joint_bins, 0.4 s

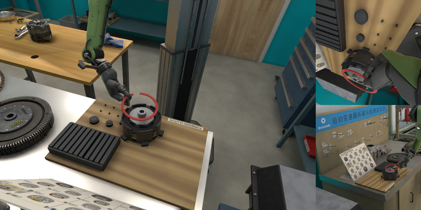R joints -54 42 60 55 -152, 106 -456 128, 94 34 6, 5 2 -100, 0, tips 16 41 124, 23 54 125, 7 53 124, -10 43 56. Torso joints 910. Base. Camera 654 -703 617, -61 44 -66, 53 84 7

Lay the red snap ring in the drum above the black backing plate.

142 118 109 140 122 0 128 128 128 128 128 128 128 128 128 128 128 128 128 128 128 128
